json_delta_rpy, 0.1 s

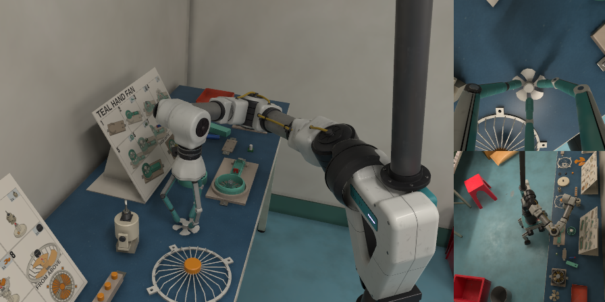R 443 -301 28, 0 0 -100, -99 15 0, 33, tips 0 -23 199, 20 11 199, -20 12 200. Base. Camera 547 600 760, -19 -85 -49, -98 17 8

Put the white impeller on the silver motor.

{"arm": {"position": {"x": -0.3, "y": 0.1, "z": -1.0}}}
